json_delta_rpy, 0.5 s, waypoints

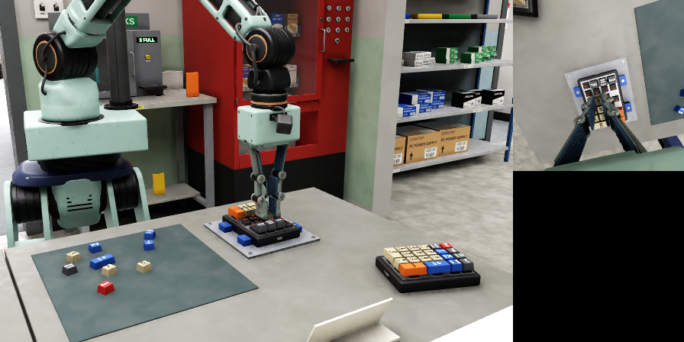R 527 288 54, 0 0 -100, 14 -99 0, 14. Camera 1341 -91 385, -88 38 -28, 40 92 0

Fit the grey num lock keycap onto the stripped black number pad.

{"arm": {"position": {"x": -0.1, "y": 0.0, "z": 0.6}, "grip": 0.21}}
